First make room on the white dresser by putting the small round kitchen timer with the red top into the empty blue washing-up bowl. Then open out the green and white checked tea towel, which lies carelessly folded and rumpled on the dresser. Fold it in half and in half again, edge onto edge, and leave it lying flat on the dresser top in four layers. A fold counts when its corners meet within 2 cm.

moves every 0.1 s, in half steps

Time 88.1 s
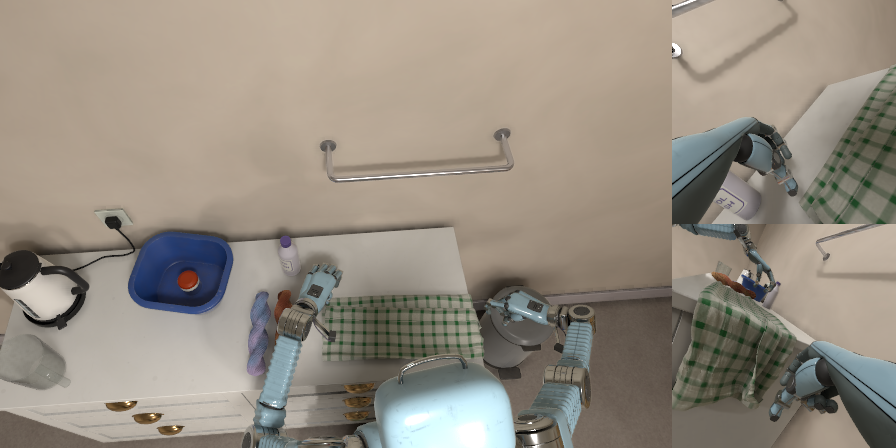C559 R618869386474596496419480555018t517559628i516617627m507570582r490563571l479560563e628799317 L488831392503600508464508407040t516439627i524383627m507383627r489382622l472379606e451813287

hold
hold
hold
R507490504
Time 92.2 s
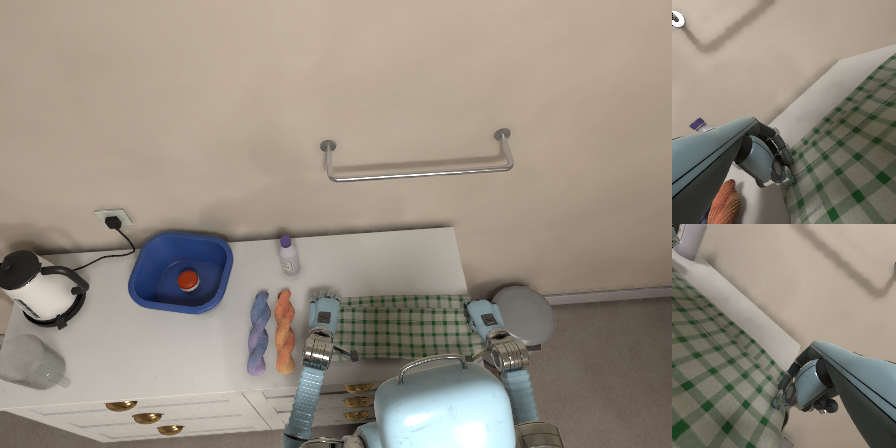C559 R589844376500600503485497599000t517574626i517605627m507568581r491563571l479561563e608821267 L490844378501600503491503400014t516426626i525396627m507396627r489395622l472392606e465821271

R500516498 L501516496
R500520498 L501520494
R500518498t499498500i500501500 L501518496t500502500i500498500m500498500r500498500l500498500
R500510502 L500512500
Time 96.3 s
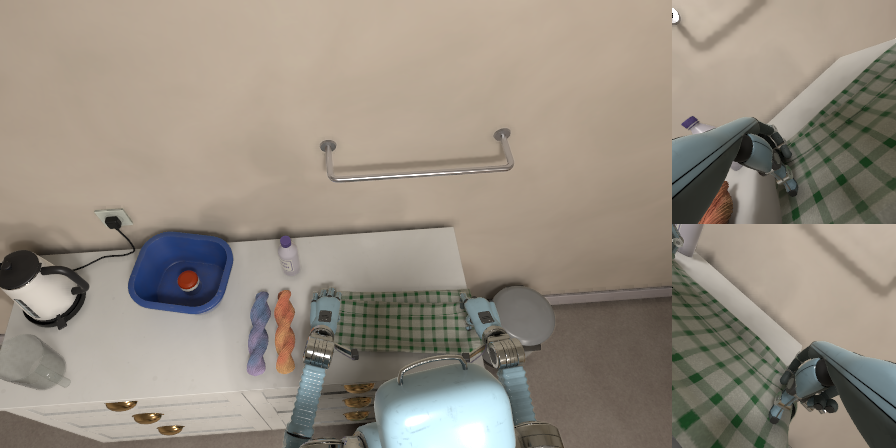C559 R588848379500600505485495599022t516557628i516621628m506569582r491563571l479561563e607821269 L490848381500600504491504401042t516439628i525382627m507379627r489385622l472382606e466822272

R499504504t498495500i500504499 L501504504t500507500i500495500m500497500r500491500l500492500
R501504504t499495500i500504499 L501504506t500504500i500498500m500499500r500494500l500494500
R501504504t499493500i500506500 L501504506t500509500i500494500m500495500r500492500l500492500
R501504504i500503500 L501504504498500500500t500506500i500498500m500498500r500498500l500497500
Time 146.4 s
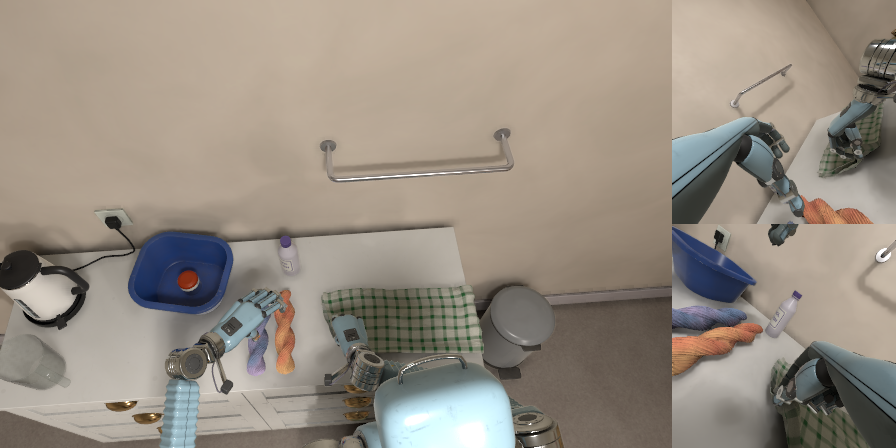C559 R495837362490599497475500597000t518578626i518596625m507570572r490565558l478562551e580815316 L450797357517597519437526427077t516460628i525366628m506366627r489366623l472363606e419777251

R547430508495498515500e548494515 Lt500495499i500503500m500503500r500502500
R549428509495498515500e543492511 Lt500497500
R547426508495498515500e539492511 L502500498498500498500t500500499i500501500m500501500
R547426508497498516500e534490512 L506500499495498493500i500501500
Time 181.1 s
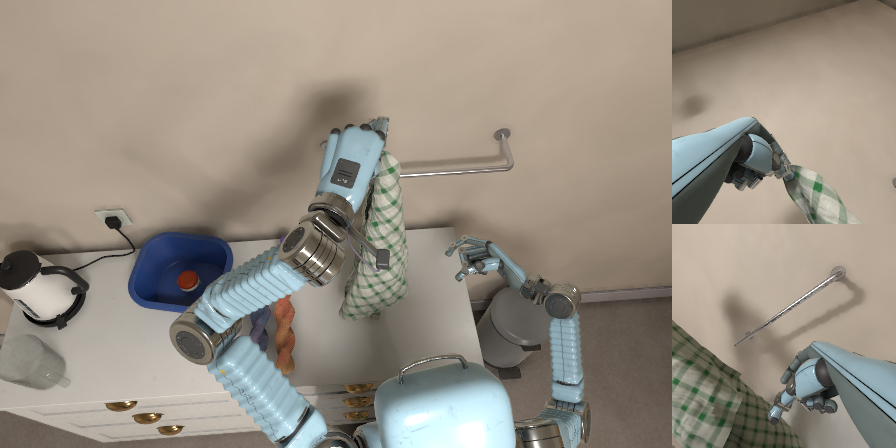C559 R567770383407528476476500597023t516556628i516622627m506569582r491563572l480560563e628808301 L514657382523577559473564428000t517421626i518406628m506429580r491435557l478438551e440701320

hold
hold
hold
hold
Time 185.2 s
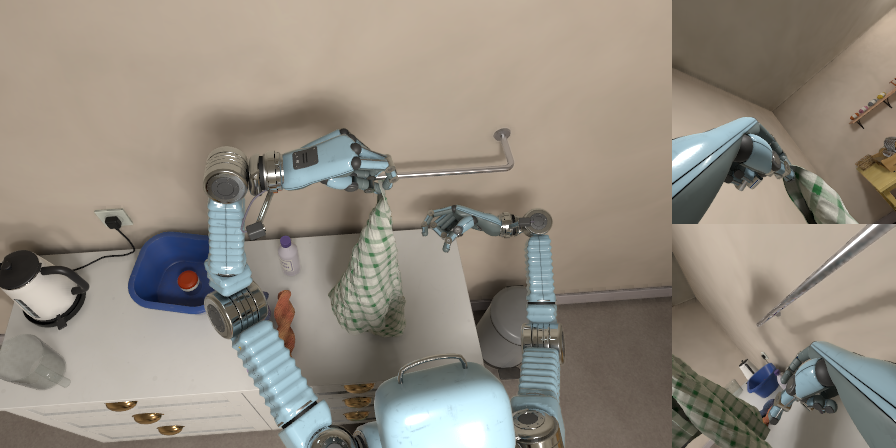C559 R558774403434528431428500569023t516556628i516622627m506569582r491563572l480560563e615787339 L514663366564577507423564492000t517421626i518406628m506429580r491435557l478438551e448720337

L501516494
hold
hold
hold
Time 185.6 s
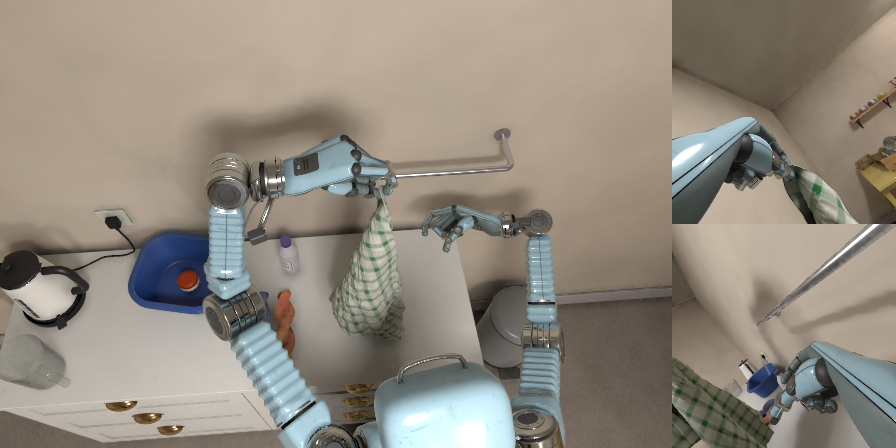C559 R558774403434528431428500569023t516556628i516622627m506569582r491563572l480560563e615787339 L514665366564577507424564492000t517421626i518406628m506429580r491435557l478438551e446722337

hold
hold
hold
hold
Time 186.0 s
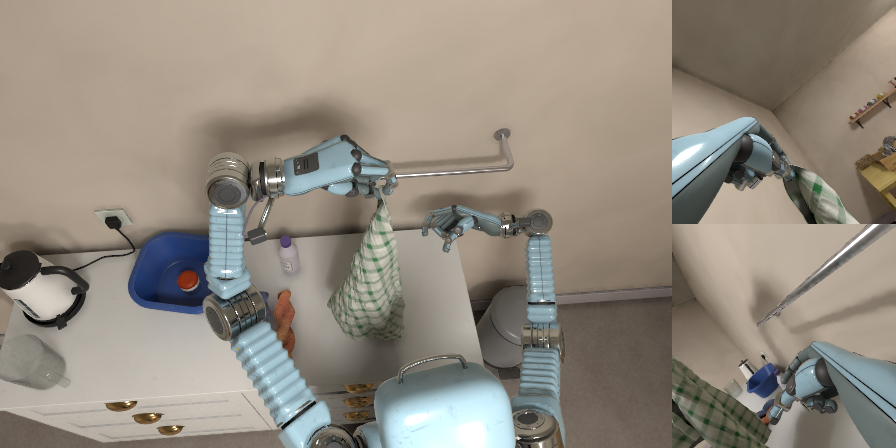C559 R558774403434528431428500569023t516556628i516622627m506569582r491563572l480560563e615787339 L514665366564577506423564492000t517421626i518406628m506429580r491435557l478438551e446722337

hold
hold
hold
hold
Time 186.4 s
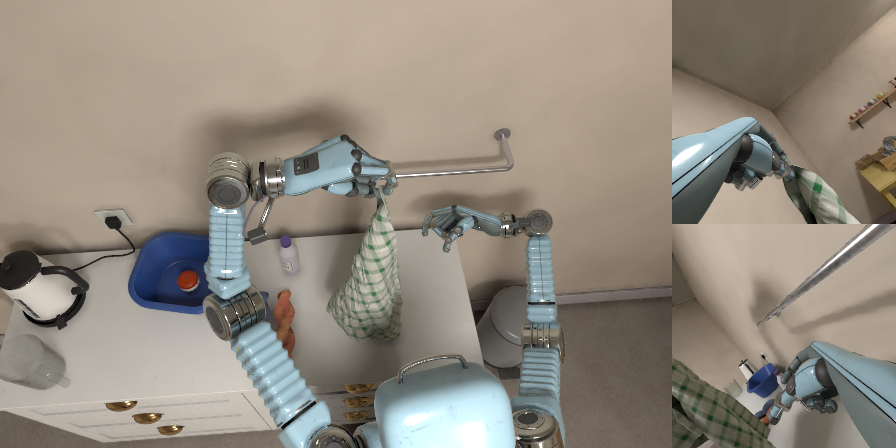C559 R558774403434528431428500569023t516556628i516622627m506569582r491563572l480560563e615787339 L514665366563577506423564492000t517421626i518406628m506429580r491435557l478438551e446722337

hold
hold
hold
hold
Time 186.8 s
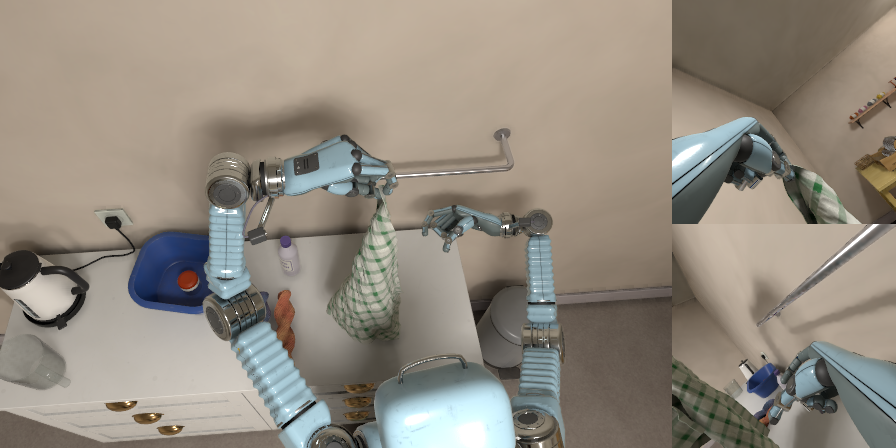C559 R558774403434528431428500569023t516556628i516622627m506569582r491563572l480560563e615787339 L514665366563577506423564492000t517421626i518406628m506429580r491435557l478438551e446722337

hold
hold
hold
hold
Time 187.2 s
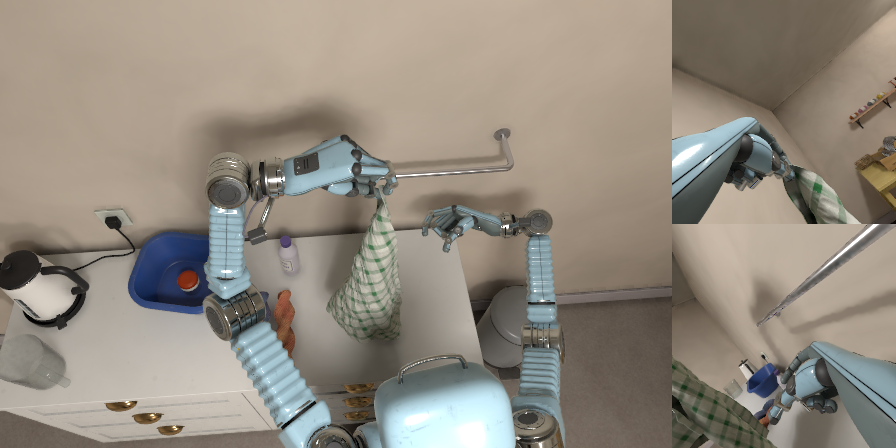C559 R558774403434528431428500569023t516556628i516622627m506569582r491563572l480560563e615787339 L514665366563577506423564492000t517421626i518406628m506429580r491435557l478438551e446722337

hold
hold
hold
hold
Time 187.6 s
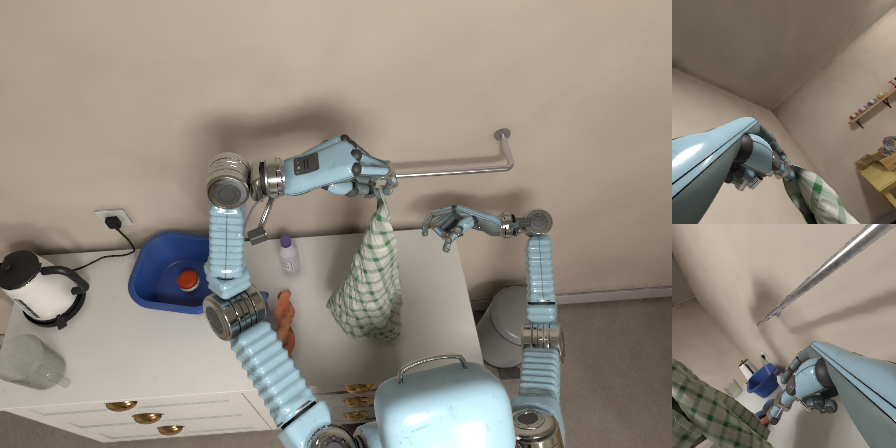C559 R558774403434528431428500569023t516556628i516622627m506569582r491563572l480560563e615787339 L514665366563577506423564492000t517421626i518406628m506429580r491435557l478438551e446722337

hold
hold
hold
hold
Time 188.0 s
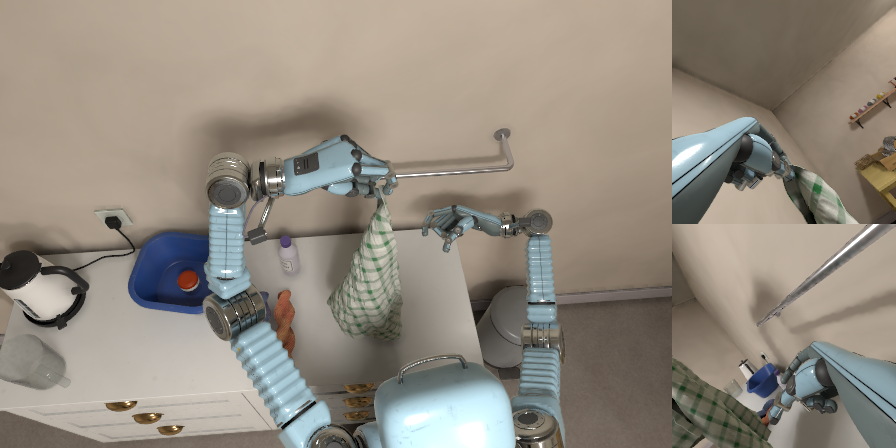C559 R558774403434528431428500569023t516556628i516622627m506569582r491563572l480560563e615787339 L514665366563577506423564492000t517421626i518406628m506429580r491435557l478438551e446722337

hold
hold
R496496489502504500500t500503500i500496500
R493492476500508500500t500505499i500495500
R487488456500514500500i500495500
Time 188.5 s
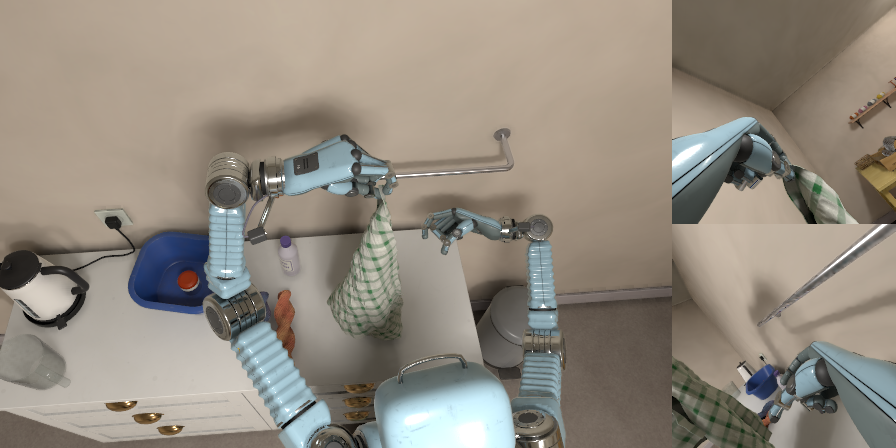C559 R557773400431529434431501572018t517559627i516618627m506569581r491563572l480560563e616790336 L514665366564577506423564492000t517421626i518406628m506429580r491435557l478438551e446722337

R480484440500518500500t499501500i500499500
R477482429500522500500t499502500i500496500m501499498r500500498l500501498
R475480425500522500500i500499500m501500500r499500500l500501499 L498500498
R474478425500522502500
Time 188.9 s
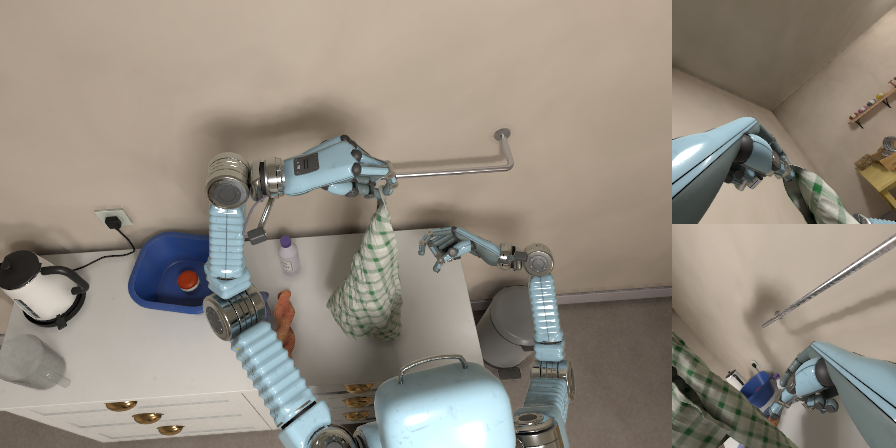C559 R551769385421529447444501583015t517561627i516615627m507569581r490563571l479561562e621801322 L514665366564577506423564492000t517421626i518406628m506429580r491435557l478438551e446722337

R473480427500522502500r500500501l501500501
R471486436500518502500
R470492450500512502500m500499500
R469498465500506500500
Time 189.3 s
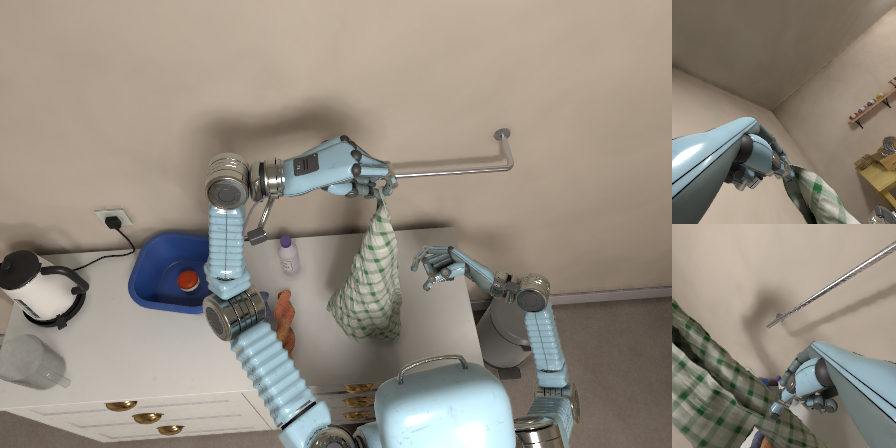C559 R544767373414529458456501590015t517561627i516616627m507570582r491563572l479561563e623807310 L514665366564577506423564492000t517421626i518406628m506429580r491435557l478438551e446722337

R471504473e484516488
R470506479e481516492
R469508483
R469510483
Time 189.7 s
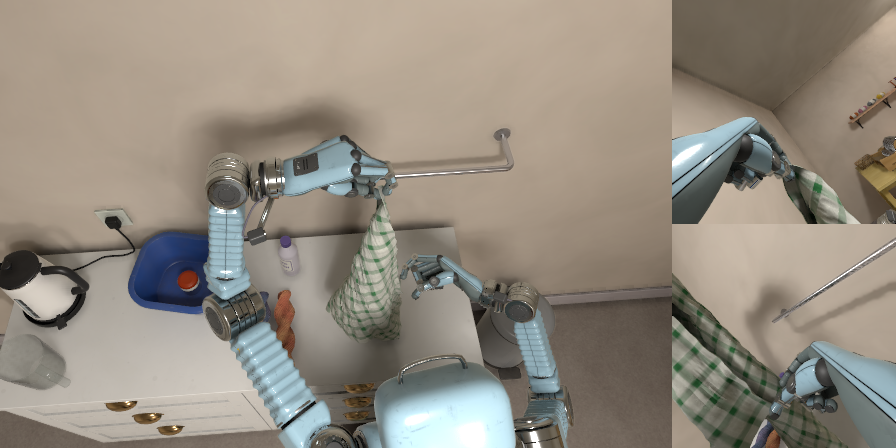C559 R539768369414529458456501590015t517561627i516616627m507569582r491563572l479561563e620809308 L514665366563577506423564492000t517421626i518406628m506429580r491435557l478438551e446722336

R470510485
R474508486
R478506489
R487504493
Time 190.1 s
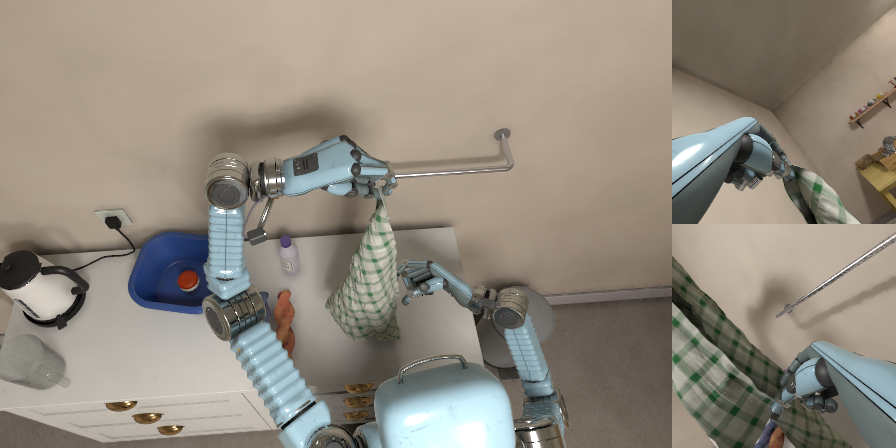C559 R532770366414529457456500590015t517561627i516616627m507569582r491563572l479561563e618811307 L514665366563577506423564492000t517421626i518406628m506429580r491435557l478438551e446722336

hold
hold
hold
hold
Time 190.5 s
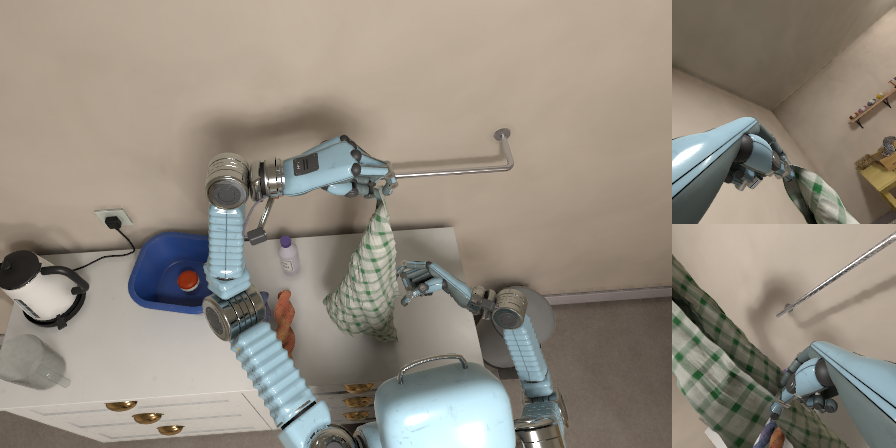C559 R532770366414529457456501590015t517561627i516616627m507569582r491563572l479561563e617812307 L514665366563577506423564492000t517421626i518406628m506429580r491435557l478438551e446722336

hold
hold
hold
hold
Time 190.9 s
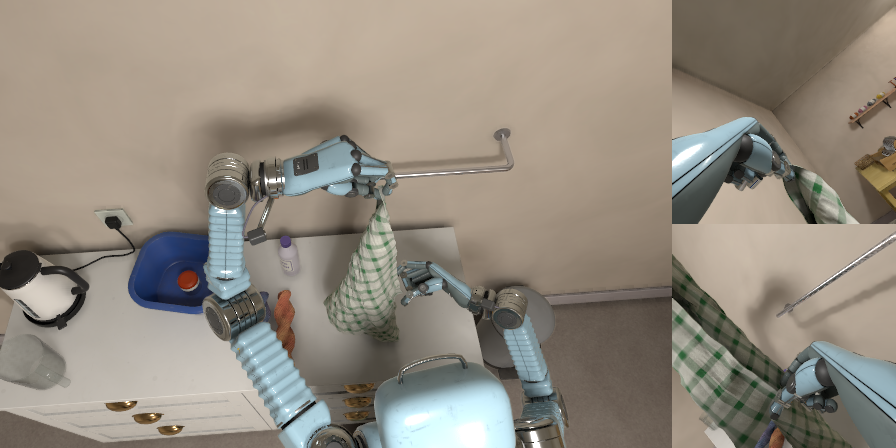C559 R532770366414529457456501590015t517561627i516616627m507569582r491563572l479561563e617811307 L514665366563577506423564492000t517421626i518406628m506429580r491435557l478438551e446722336

hold
hold
hold
hold
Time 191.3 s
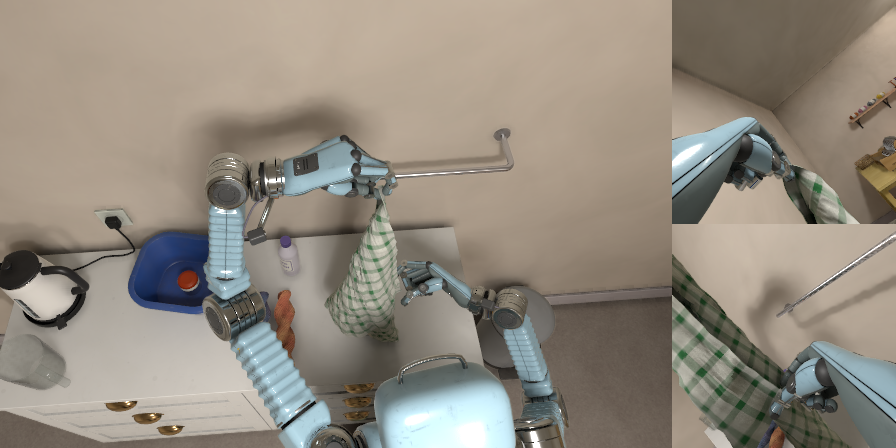C559 R532770366414529457456501590015t517561627i516616627m507569582r491563572l479561563e617811307 L514665366563577506423564492000t517421626i518406628m506429580r491435557l478438551e446722336

hold
hold
hold
hold
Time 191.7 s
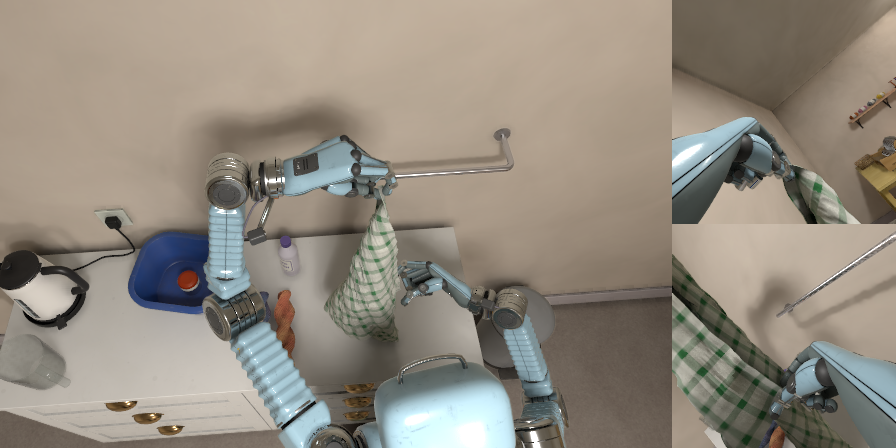C559 R532770366414529457456501590015t517561627i516616627m507569582r491563572l479561563e617811307 L514665366564577506423564492000t517421626i518406628m506429580r491435557l478438551e446722336

hold
Ri500499500
R500502500t499504499i500495500
R500504500
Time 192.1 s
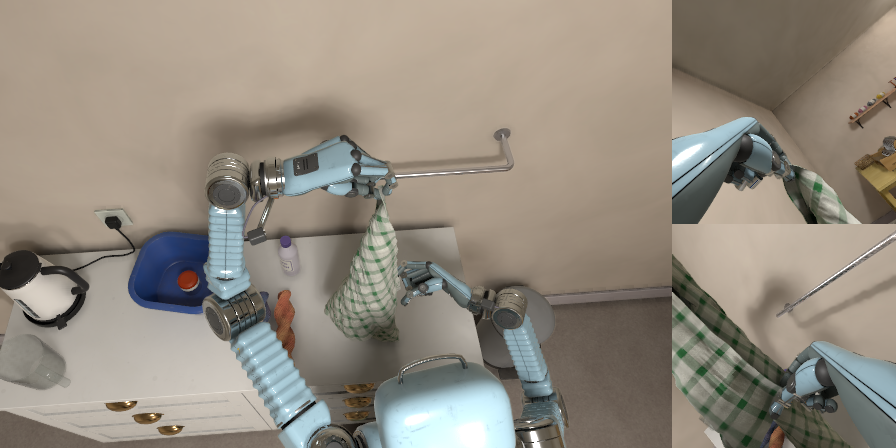C559 R532770366414529457456501590012t517563627i516613627m507570582r491563572l479561563e617812307 L514665366564577506423564492000t517421626i518406628m506429580r491435557l478438551e446722336

Rt499504499i500495500
Rt499505499i500495500
R500500498t499505501i500495500
Rt499505501i500495500
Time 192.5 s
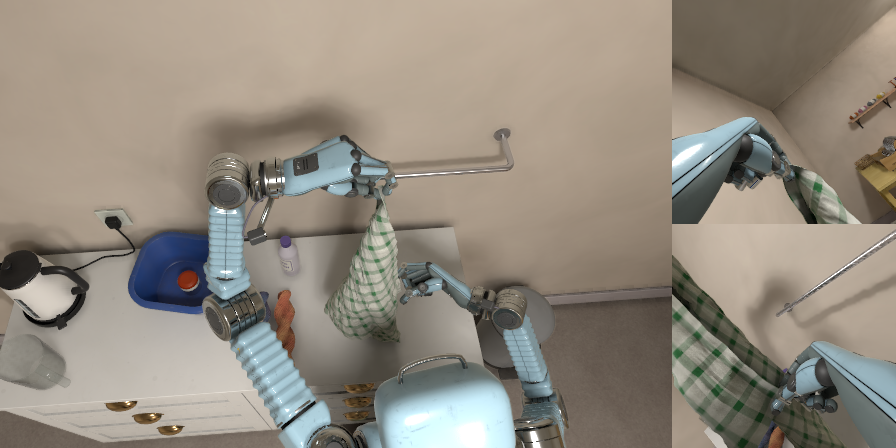C559 R532771366414529457456501590004t517568627i516608627m507569581r491563572l479561563e617812306 L514665366564577506423564492000t517421626i518406628m506429580r491435557l478438551e446722336

Rt499505499i500495500
Rt499505499i501495500
Ri501495500
Ri501495500
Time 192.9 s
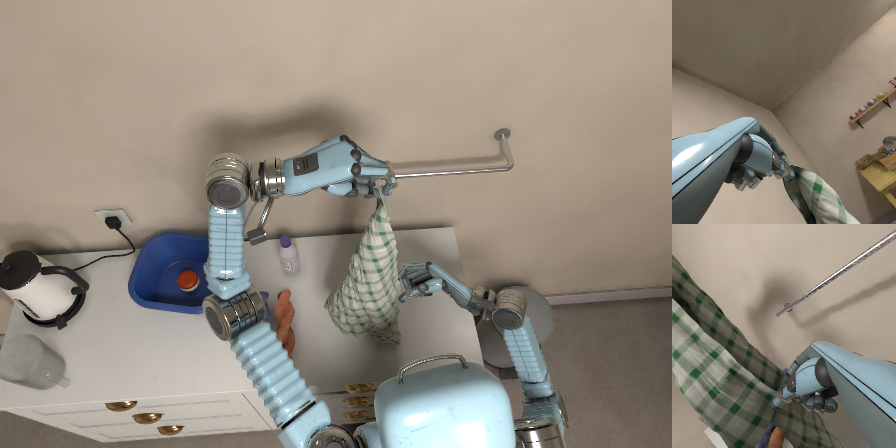C559 R532771366414529457456501590000t518573627i517604628m507569582r491563572l479561563e617812306 L514665366563577506423564492000t517421626i518406628m506429580r491435557l478438551e446722336

Ri500495500
Ri500495500
Rt498504500i500495500
Rt498505500i501495500
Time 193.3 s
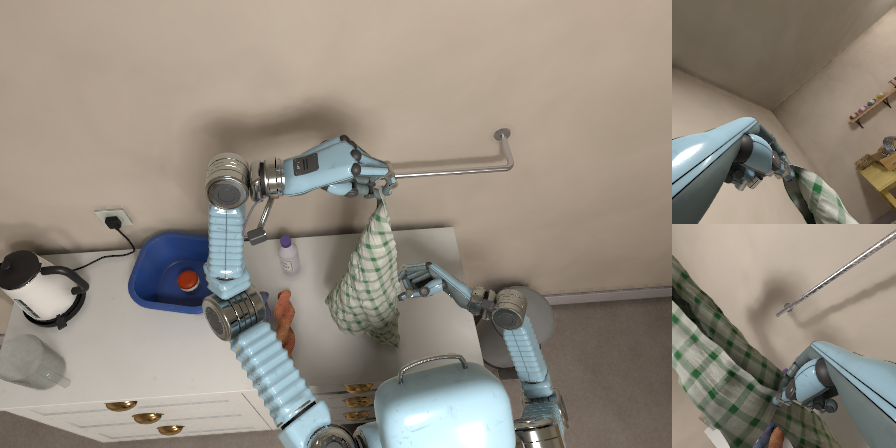C559 R532771366414529457456501590000t518577627i517600628m507568582r491563572l479561563e617812306 L514665366563577506423564492000t517421626i518406628m506429580r491435557l478438551e446722336

Ri501495500
Rt498501500i500495500
Rt498506498i500495500
Ri500495500
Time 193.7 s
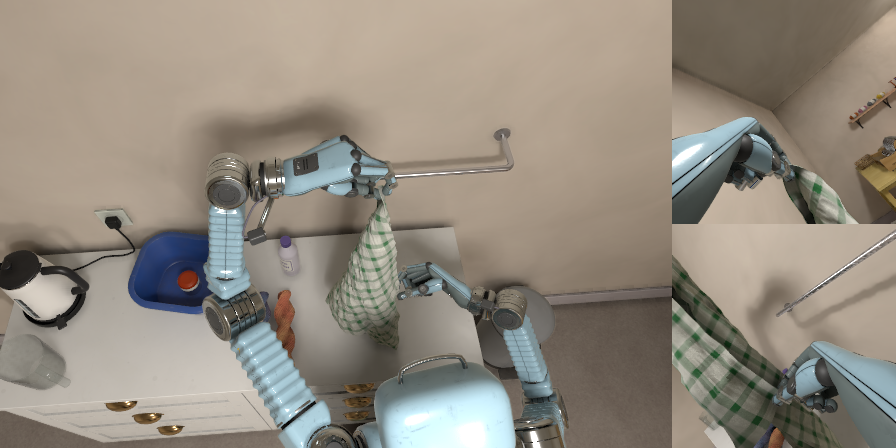C559 R532771366414529457456501590000t518580626i518596628m507570582r491563572l479561563e617812306 L514665366564577506423564492000t517421626i518406628m506429580r491435557l478438551e446722336

Ri500494500
Ri501494499
Rt499502499i501496498
Rt499509497i502489496m500499497r500500497l501500497
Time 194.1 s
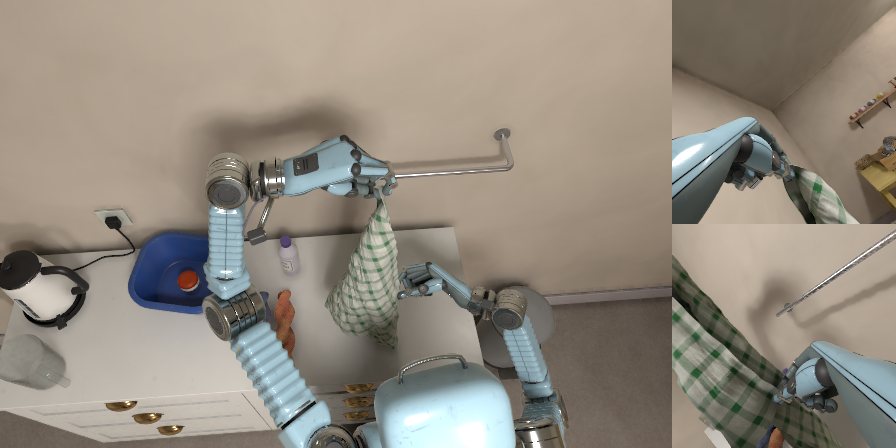C559 R532771366414529457456501590000t518580626i518595628m507569582r491563572l479561563e617812306 L514665366564577506423564492000t517421626i518406628m506429580r491435557l478438551e446722336

Rt499515494i503482493m500499496r500499496
Rt500517492i504479491l501500496
Rm500499496r500500496l501500496
Rt500517492i504479491m500499496r499500496
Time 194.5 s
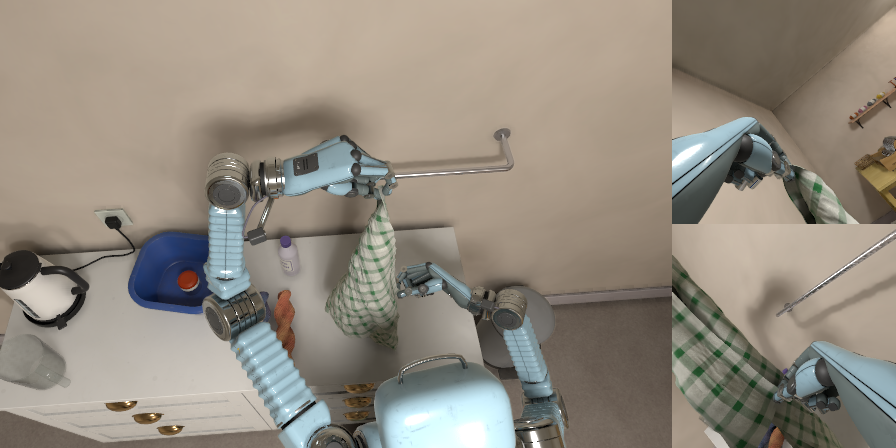C559 R532771366414529457456501590000t518582625i518594628m507569581r491562567l480561559e617812306 L514665366564577506423564492000t517421626i518406628m506429580r491435557l478438551e446722336

Rm501499496r499500496l501500497
Rr499500496l500500497
Rr500500496l500500497
Rr500500496l500500497
